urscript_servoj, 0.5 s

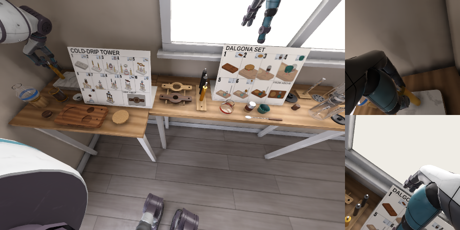R joints 117 38 -61 103 68 -88 40, 781 -78 382, -1 1 -100, 94 34 0, 119, tips 21 -14 152, 30 130 154, 6 130 155. L joints -27 108 31 58 78 -83 113, 561 962 128, 0 0 -100, 61 -79 0, 7, tips 21 -38 153, 24 -76 154, 8 -54 88. Torso joints 379. Base. Camera 219 25 556, 52 19 -83, 35 -94 0
servoj([2.0416, 0.6636, -1.0699, 1.7967, 1.1868, -1.5363, 0.6928]) # right
rq_move(0) # right
set_thumb([0.021, -0.014, 0.152]) # right
set_index([0.030, 0.130, 0.154]) # right
set_middle([0.006, 0.130, 0.155]) # right
servoj([-0.4760, 1.8817, 0.5331, 1.0150, 1.3688, -1.4542, 1.9699]) # left
rq_move(240) # left
set_thumb([0.021, -0.038, 0.153]) # left
set_index([0.024, -0.076, 0.154]) # left
set_middle([0.008, -0.054, 0.088]) # left
set_torso([0.379])
set_base([0.000, 0.000, 0.0000])

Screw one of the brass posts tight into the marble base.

servoj([2.0420, 0.6641, -1.0696, 1.7988, 1.1868, -1.5370, 0.6941]) # right
servoj([-0.1875, 1.6424, 0.4991, 1.2455, 1.0390, -1.2590, 1.5020]) # left
rq_move(255) # left
set_thumb([0.023, -0.061, 0.145]) # left
set_index([0.027, -0.054, 0.146]) # left
set_middle([0.008, -0.055, 0.081]) # left
set_base([0.000, 0.000, 0.0001])
